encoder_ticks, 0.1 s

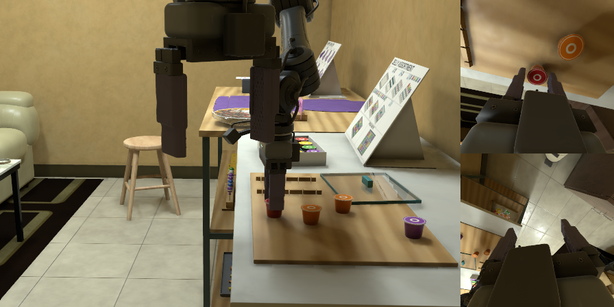R joints 82 25 -107 64 -68 2 131, 578 -213 279, 0 0 -100, 0 -100 0, 94. L joints -9 29 -41 95 -36 -63 138, 228 168 44, 0 0 -100, 85 -53 0, 47. Torso joints 681. Base. Camera 1000 -517 389, -78 58 -24, 60 80 1
2978,2327,832,2781,1269,2069,3542,94,1948,2383,1581,3124,1644,1327,3613,47,681,0,0,2048

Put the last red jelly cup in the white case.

2978,2327,832,2781,1269,2069,3542,94,1948,2383,1581,3124,1644,1327,3613,38,681,0,0,2048
